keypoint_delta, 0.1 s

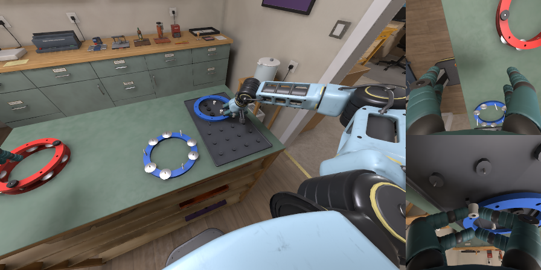R 155 459 553, -6 87 49, -99 -1 -12, 10, tips 19 -13 109, 19 13 109, -19 10 107, -19 -5 107. L -477 298 114, 0 100 0, -24 0 97, 112, tips 19 66 131, 19 -66 131, -19 -66 131, -19 66 131. Base. Head -26 49. Camera 497, 0 76 65, 100 0 0

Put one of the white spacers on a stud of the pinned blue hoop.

R465460479465500497486500491t500502498i500497498m500500500r500500500 L500500500500500500500500500 B500500500
